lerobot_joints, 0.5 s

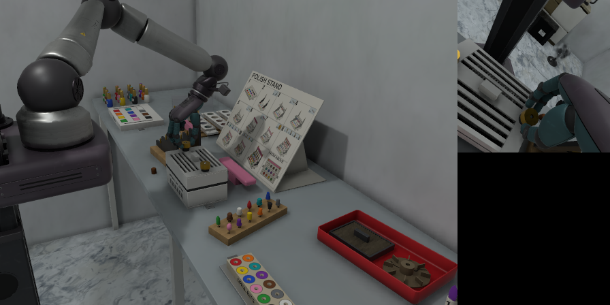R joints -57 70 -55 82 -126 -97 -11, 428 204 126, 1 0 -100, -100 -3 -1, 24, tips 16 26 125, 24 66 125, 7 66 125, -10 41 66, -22 39 60. Torso joints 749. Base. Camera -23 -860 599, 45 80 -40, 87 -49 1
{"j1.pos": -57.4, "j2.pos": 69.5, "j3.pos": -54.7, "j4.pos": 82.1, "j5.pos": -126.2, "j6.pos": -96.6, "j7.pos": -11.1, "grip.pos": 25, "thumb_x.pos": 15.6, "thumb_y.pos": 26.5, "thumb_z.pos": 124.5, "index_x.pos": 24.1, "index_y.pos": 65.7, "index_z.pos": 125.4, "middle_x.pos": 6.6, "middle_y.pos": 66.0, "middle_z.pos": 125.3, "ring_x.pos": -10.3, "ring_y.pos": 40.6, "ring_z.pos": 66.0, "little_x.pos": -21.6, "little_y.pos": 39.0, "little_z.pos": 59.8, "t1.pos": 748.7, "forward.pos": 0.0, "left.pos": 0.0, "turn_left.pos": 0.0}

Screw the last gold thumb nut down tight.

{"j1.pos": -61.6, "j2.pos": 70.1, "j3.pos": -54.8, "j4.pos": 80.3, "j5.pos": -136.7, "j6.pos": -94.2, "j7.pos": -26.5, "grip.pos": 7, "thumb_x.pos": 16.2, "thumb_y.pos": 37.5, "thumb_z.pos": 121.9, "index_x.pos": 23.4, "index_y.pos": 58.9, "index_z.pos": 123.8, "middle_x.pos": 5.7, "middle_y.pos": 60.2, "middle_z.pos": 123.9, "ring_x.pos": -10.4, "ring_y.pos": 40.5, "ring_z.pos": 65.5, "little_x.pos": -20.7, "little_y.pos": 38.8, "little_z.pos": 59.3, "t1.pos": 748.4, "forward.pos": 0.0, "left.pos": 0.0, "turn_left.pos": 0.0}
